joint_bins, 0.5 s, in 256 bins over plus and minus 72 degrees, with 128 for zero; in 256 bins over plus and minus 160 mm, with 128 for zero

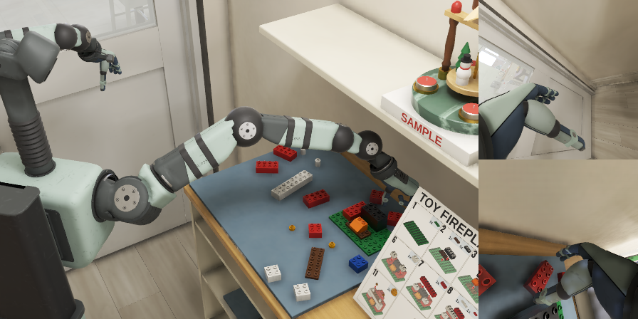R joints 132 42 -56 55 0 -35 35, 339 -796 68, -1 -1 -100, -4 -100 1, 74, tips 13 -4 104, 20 82 105, 5 83 105, -9 34 55. L joints 155 10 53 93 57 -26 -8, 516 59 234, 0 0 -100, -100 0 0, 81, tips 13 10 103, 18 -89 104, 3 -89 105, -11 -90 102. Torso joints 648. Base. Camera -806 -761 1063, 75 25 -61, 28 -96 -5

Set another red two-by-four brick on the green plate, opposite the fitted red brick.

123 131 132 129 129 133 131 235 128 128 128 128 128 128 128 128 128 128 128 128 128 128 128 128 128 128 128 255 128 128 128 128 128 128 128 128 128 128 128 128 128 128 128 128
